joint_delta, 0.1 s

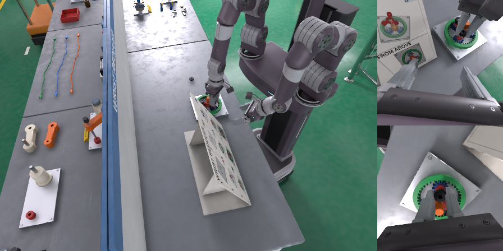R joints -15 13 38 116 -1 13 81, 333 -118 70, 2 0 -100, 90 43 1, 25. L joints 0 -4 58 124 117 44 2, 315 50 113, 33 -62 -71, -88 -47 0, 90. Torso joints 695. Base. Camera 872 593 974, -30 -56 -77, -85 52 -4

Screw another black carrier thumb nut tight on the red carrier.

R501508504495497492502475 B500500500
